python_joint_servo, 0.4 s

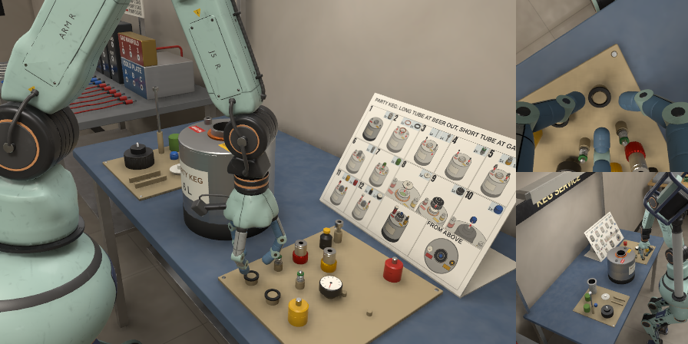R joints 36 18 134 19 21 -84, 254 -202 53, 1 1 -100, 86 51 1, 40, tips 0 -28 147, 24 14 146, -24 14 146. Torso joints 222. Base. Camera -136 -755 556, 53 73 -43, 81 -59 1
arm.servo_j([0.630, 0.317, 2.333, 0.326, 0.373, -1.462])
arm.gripper.move(0.040)
arm.move_thumb(0.000, -0.028, 0.147)
arm.move_index(0.024, 0.014, 0.146)
arm.move_middle(-0.024, 0.014, 0.146)
torso.move(0.222)
base.move(0.000, 0.000, 0.000)

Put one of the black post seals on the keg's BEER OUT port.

arm.servo_j([0.630, 0.387, 2.335, 0.378, 0.302, -1.680])
arm.move_middle(-0.025, 0.014, 0.146)
